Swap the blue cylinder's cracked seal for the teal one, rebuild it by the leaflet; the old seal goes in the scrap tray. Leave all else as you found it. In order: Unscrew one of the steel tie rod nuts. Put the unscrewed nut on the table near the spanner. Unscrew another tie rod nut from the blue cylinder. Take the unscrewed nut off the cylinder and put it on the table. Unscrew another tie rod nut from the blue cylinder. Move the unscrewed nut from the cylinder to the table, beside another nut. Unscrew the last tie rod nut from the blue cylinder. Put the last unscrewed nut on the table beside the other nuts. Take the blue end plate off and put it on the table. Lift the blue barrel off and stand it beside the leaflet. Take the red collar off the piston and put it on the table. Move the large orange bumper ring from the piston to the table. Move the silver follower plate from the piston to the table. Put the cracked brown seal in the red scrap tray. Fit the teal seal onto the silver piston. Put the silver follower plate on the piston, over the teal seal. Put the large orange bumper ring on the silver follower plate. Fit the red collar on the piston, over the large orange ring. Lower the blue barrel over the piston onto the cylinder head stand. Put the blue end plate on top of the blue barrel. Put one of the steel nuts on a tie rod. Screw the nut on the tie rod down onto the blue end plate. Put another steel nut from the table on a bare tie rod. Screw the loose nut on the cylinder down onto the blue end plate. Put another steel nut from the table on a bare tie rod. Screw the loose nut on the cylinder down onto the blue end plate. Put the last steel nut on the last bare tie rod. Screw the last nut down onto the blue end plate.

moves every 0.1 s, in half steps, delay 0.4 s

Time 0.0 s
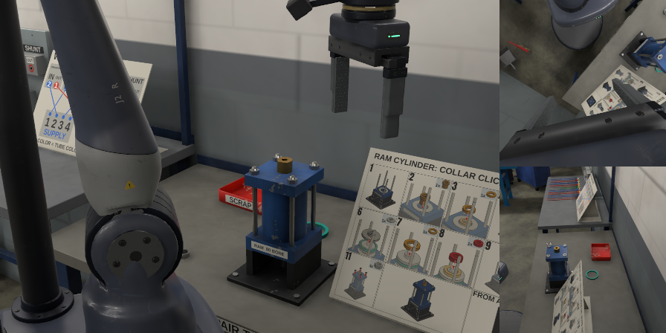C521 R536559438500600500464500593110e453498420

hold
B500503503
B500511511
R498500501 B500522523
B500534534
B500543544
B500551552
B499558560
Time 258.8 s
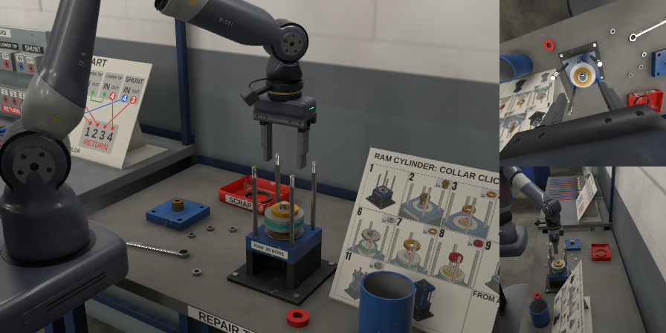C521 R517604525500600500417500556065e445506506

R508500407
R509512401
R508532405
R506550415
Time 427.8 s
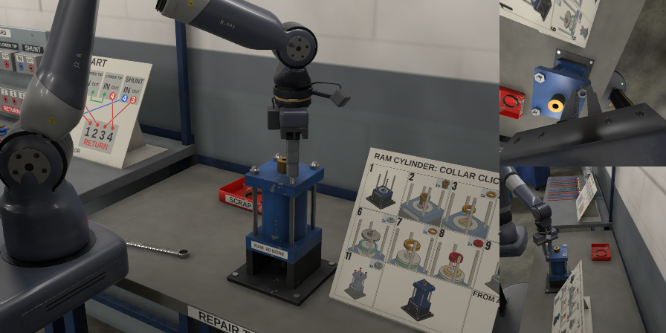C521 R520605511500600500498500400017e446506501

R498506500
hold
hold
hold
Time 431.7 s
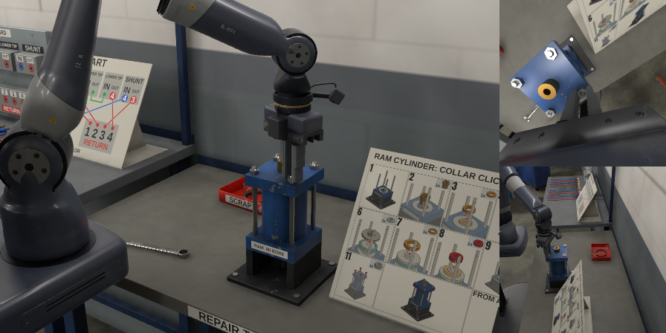C521 R520608511500600500552500415017e447506501

R500500498500416500500
R500500500500396500500
R498500500500392500500
R498498500500394500500
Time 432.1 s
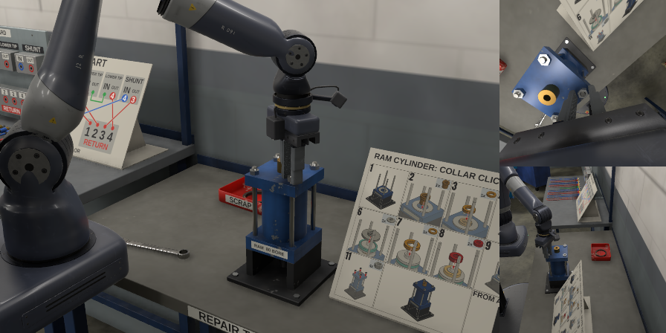C521 R519608511500600500546500411025e447506501

R500498500500392500500
R500498500500392500500
R500500500500394500500
R500500500500394500500
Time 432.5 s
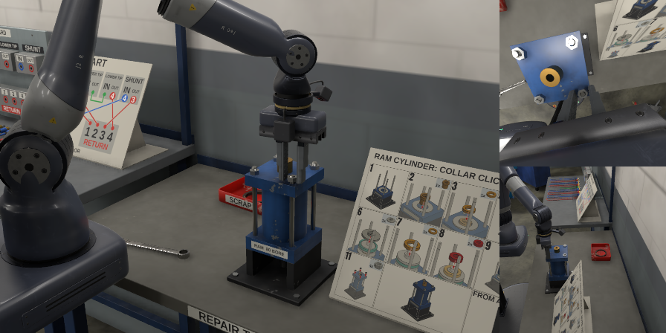C521 R519609511500600500592500462025e447506501

R500500500500392500500
R498498500500392500500
R498498498500394500500
R500500498500394500500
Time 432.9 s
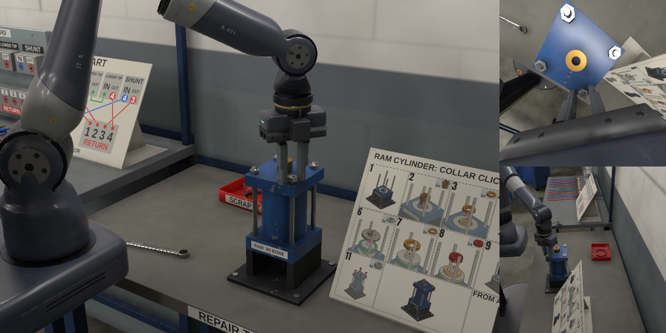C521 R520608511500600500592500540025e447506501

R500500500500394500500
R500498500500392500500
R498498500500392500500
R498500500500394500500
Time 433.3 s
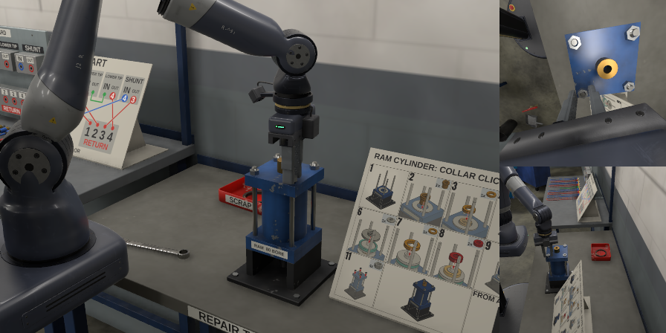C521 R520608511500600500534500594025e447506501

R500500500500392500500
R500500500500394500500
R500498498500394500500
R498498498500394498500
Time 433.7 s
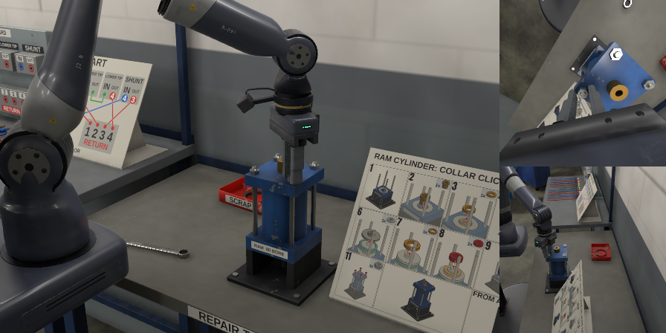C521 R520608511500600500456500590025e447506501

R498498500500394498500
R500500500500394500500
R500500500500392500500
R500500500500394500500
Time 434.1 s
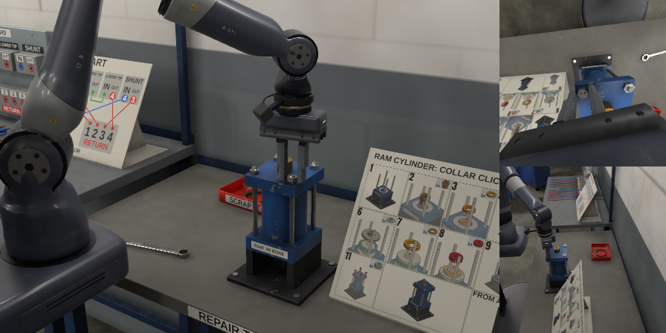C521 R520608511500600500405500530025e448506501

R498498500500398500500
R500498500500438500500
hold
hold
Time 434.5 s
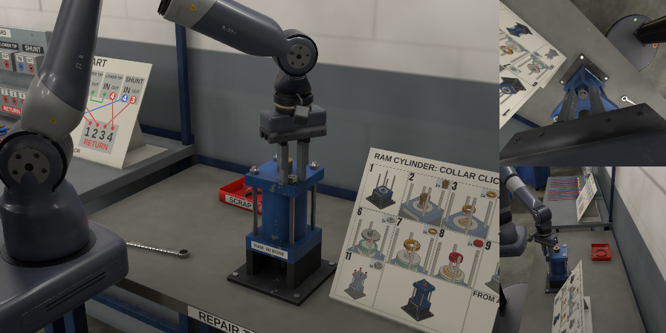C521 R520608511500600500412500453025e447506501

R498500498500500500500
hold
hold
hold
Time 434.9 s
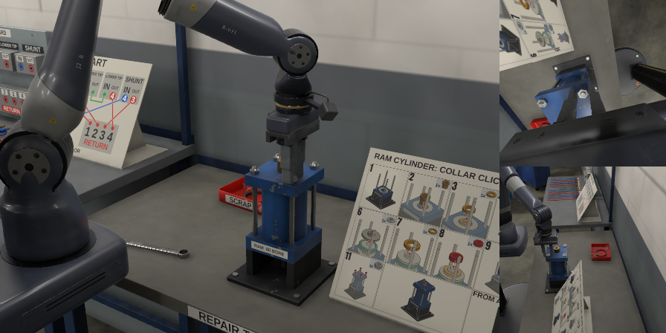C521 R520608511500600500444500417025e447506501

R500500500500500498487
hold
R498498500500500500500
hold
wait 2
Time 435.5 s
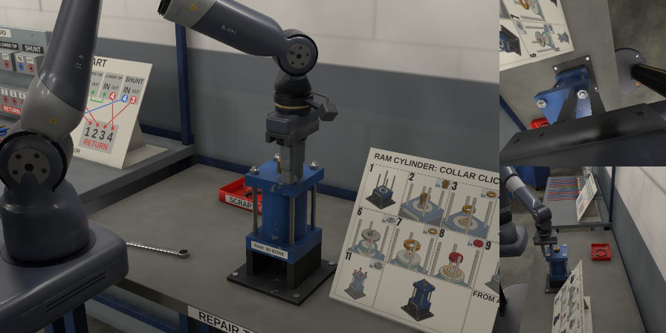C521 R520608511500600500444500417024e447506501

R498498500500524500500
R498498500500568500500
R498498500500596500500
R498500500500604500500
R498500500500608500500
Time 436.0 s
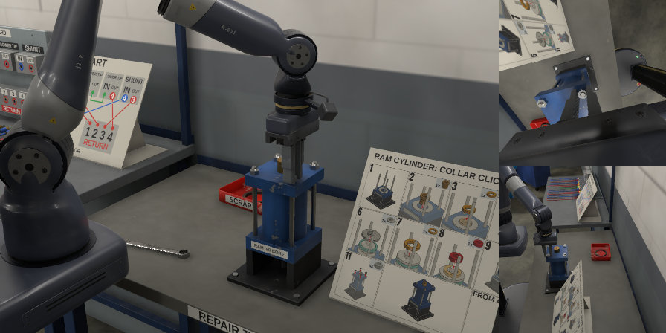C521 R520608511500600500444500417017e447506501

R498500500500608500500
R500500500502606500500
R500500500502606500500
R500500500500608500500
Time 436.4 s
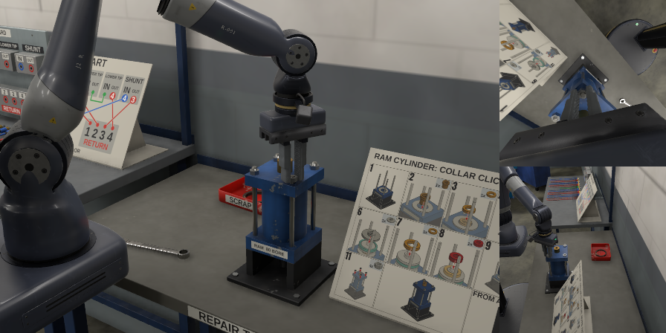C521 R520608511501600500403500475017e447506501

R500500500500606500500
R500500500502608500500
R500500500502608500500
R502500500500606500500
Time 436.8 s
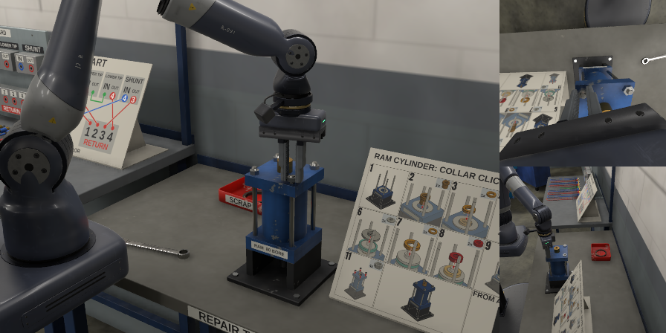C521 R520608511500600500410500544017e447506501

R502500500500606500500
R502500500500606500500
R502500498500606500500
R502500498500608498500
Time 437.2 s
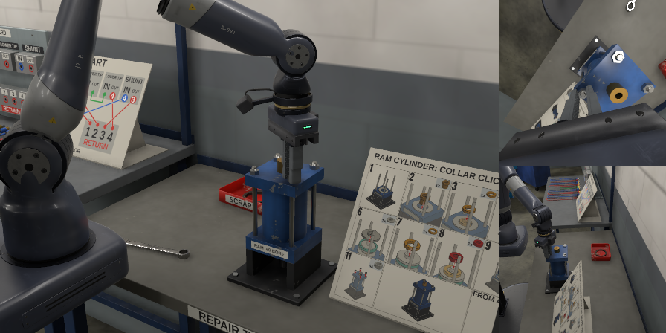C521 R519608511500600500470500595017e447506501

R502500498500608498500
R502500498500608500500
R500500498500608500500
R500500498500608500500
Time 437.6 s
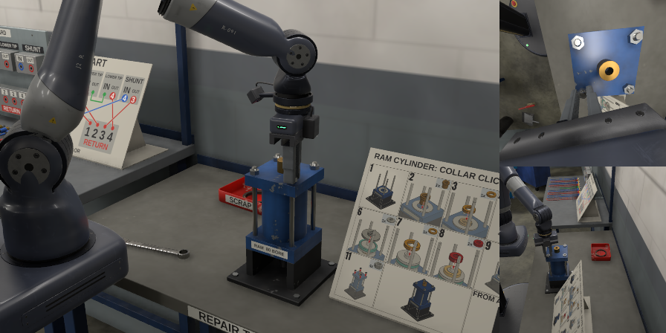C521 R519608511500600500547500588017e448506501

R500500498500606500500
R500500496500606500500
R500500496500606500500
R500500496498608500500
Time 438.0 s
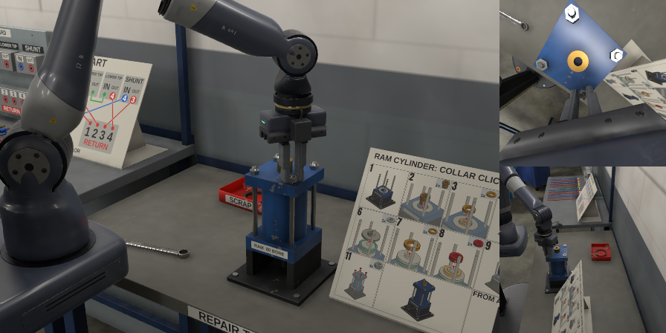C521 R520608511500600500597500526017e448506501

R498500498498606500500
R498498498500584500510
R498498498500542500508
hold
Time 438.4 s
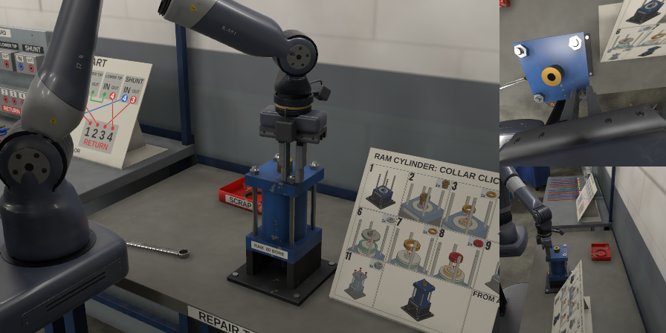C521 R520609511500600501586500449017e448506501

hold
R500500500500474500500
R500500500500432500500
R500500500500402500500
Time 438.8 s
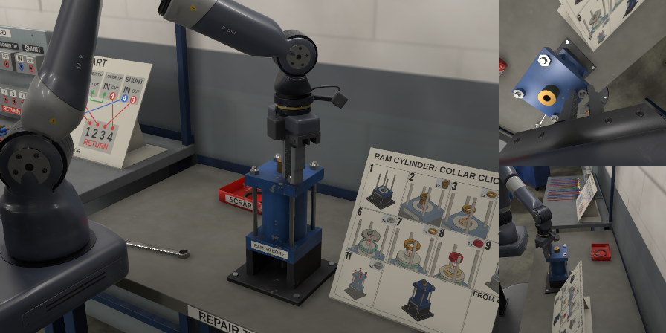C521 R520608511500600500544500410025e447506501

R498500500500394500500
R498500500500392500500
R500498498500394500500
R500498498500392500500
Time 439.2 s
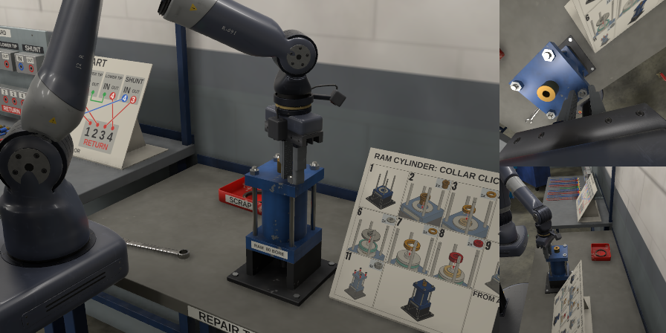C521 R520609511500600500563500423025e448506501

R498500500500394500500
R498500500500394500500
R500498500500392500500
R500498500500394500500
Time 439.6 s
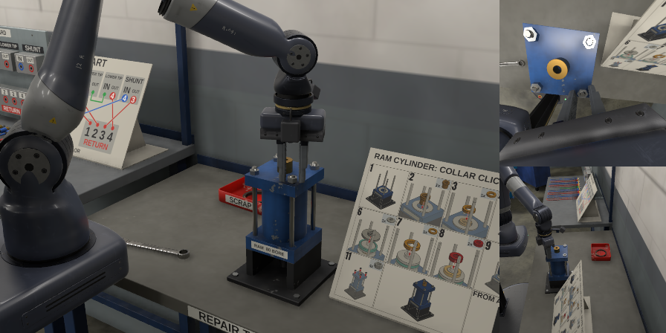C521 R520609511500600500600500492025e448506501

R498500500500394500500
R498500500500392500500
R500500500500392500500
R500498500500392500500
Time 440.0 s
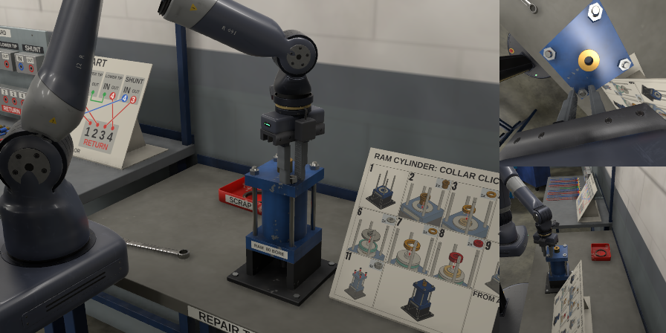C521 R520608511500600500575500566025e448506501

R500498498500392500500
R498500498500394500500
R498500500500394500500
R500500500500394500500
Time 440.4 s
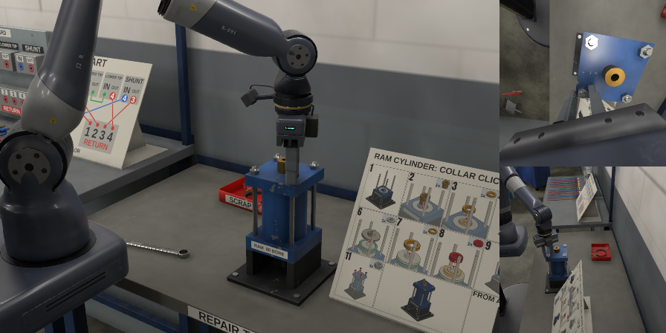C521 R520609511500600500505500600025e447506501

R500498500500394500500
R498500500500394500500
R498500500500392500500
R500500500500394500500
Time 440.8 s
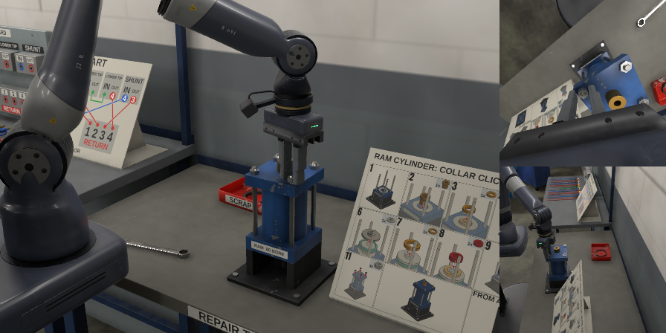C521 R520609511500600500431500573025e447506501

R500498500500394500500
R500498498500394500500
R498498498500394498500
R498500500500416498500
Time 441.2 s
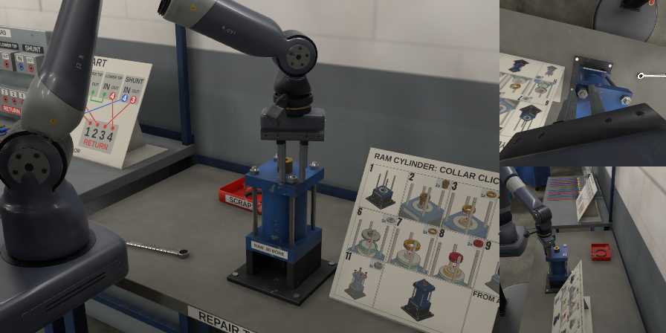C521 R520609511500600500400500501025e447506501

R500500500500460500500
R500500500
R500500500500500500500
R498498500
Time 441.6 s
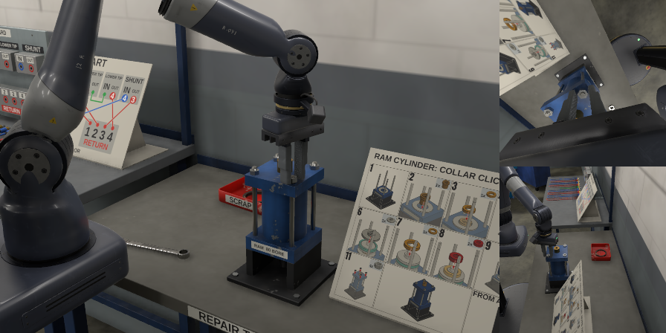C521 R520608511500600500430500428025e447506501

hold
hold
hold
R500500500500500500488
